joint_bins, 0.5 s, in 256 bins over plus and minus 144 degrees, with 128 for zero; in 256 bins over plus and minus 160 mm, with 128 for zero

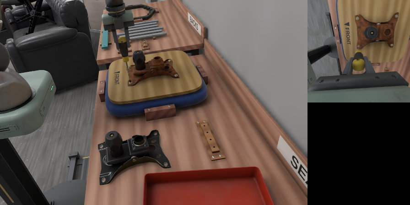R joints -26 18 -6 115 2 47 107, 450 157 259, 0 0 -100, 100 4 0, 31. Torso joints 559. Base. Camera 492 -770 624, 4 81 -58, 99 -13 -11

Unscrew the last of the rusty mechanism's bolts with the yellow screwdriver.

137 128 138 128 124 128 75 50 128 128 128 128
